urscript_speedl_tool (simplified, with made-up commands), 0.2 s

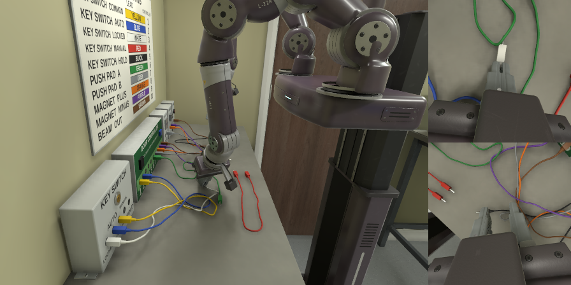R 7 253 923, -21 92 -33, -83 1 56, 30. L -19 396 685, -24 83 51, 90 -1 44, 2. Base. Camera 419, 1 36 93, 100 -4 0

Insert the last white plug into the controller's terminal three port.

right: speedl(in_tool([0.035, -0.058, 0.003, 0.08, -0.08, -0.21]), a=5)
right: rq_move(174)
left: speedl(in_tool([-0.049, -0.001, -0.030, -0.01, 0.01, -0.01]), a=5)
left: rq_move(255)
set_base([0.000, 0.000, 0.00])
